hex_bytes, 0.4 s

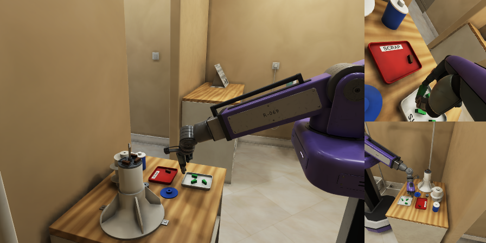R 12 511 899, 10 99 2, -21 0 98, 4, tips 15 31 121, 15 67 123, 7 33 77, -8 29 70, -16 30 60. Camera 584, 1 30 95, 100 -2 0

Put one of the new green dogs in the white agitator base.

AF57CA56E77B8092A6FFF8008008008008008008017F77D28028017D57F980A7EB
